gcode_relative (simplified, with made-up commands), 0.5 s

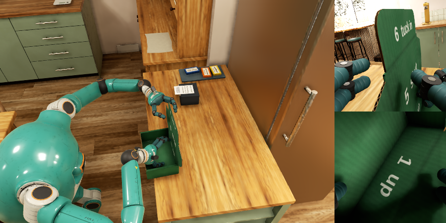R 548 26 915, 65 47 -60, 29 57 77, 107, tips 0 -61 146, 12 63 147, -12 63 147. L 591 147 1055, 42 -91 -2, -88 -41 -22, 48, tips 0 33 146, 12 -32 147, -12 -31 147. Base. Camera 490 -683 1898, 8 70 -71, 99 -14 -3

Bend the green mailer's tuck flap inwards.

T1 G91 G1 X0.6 Y-0.6 Z0.0 A-0.3 B-0.1 C-0.2 S126.1
T1 M100 (thumb) 0.0 -3.5 -1.6
T2 G91 G1 X23.0 Y-6.2 Z14.8 A20.5 B-31.4 C-8.0 S21.1
T2 M100 (thumb) 0.0 -10.7 -3.5
T2 M100 (index) 0.0 8.9 -2.7
T2 M100 (middle) 0.0 9.2 -2.7
